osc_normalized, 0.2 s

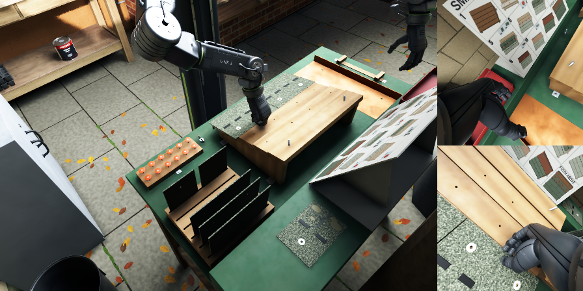R 404 -153 920, -36 0 -93, 93 0 -36, 8, tips 13 30 104, 20 49 106, 6 50 106, -8 36 47, -19 35 43. L 616 280 1036, -34 0 -94, -88 34 32, 60, tips 12 -3 105, 18 -75 105, 3 -76 105, -10 -76 102, -23 -76 91. Base. Camera 892 -677 1625, -53 38 -76, 65 75 -8

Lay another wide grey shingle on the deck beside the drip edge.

[-0.004, 0.000, 0.030, 0.000, 0.000, 0.000, 0.80, 0.000, 0.000, 0.000, 0.000, 0.000, 0.000, 0.000, 0.000, 0.000, 0.000, 0.000, 0.000, 0.000, 0.000, 0.000, 0.000, 0.000, 0.000, 0.000, 0.000, 0.000, -0.49, 0.000, 0.000, 0.000, 0.000, 0.000, 0.000, 0.000, 0.000, 0.000, 0.000, 0.000, 0.000, 0.000, 0.000, 0.000, 0.000, 0.000, 0.000]
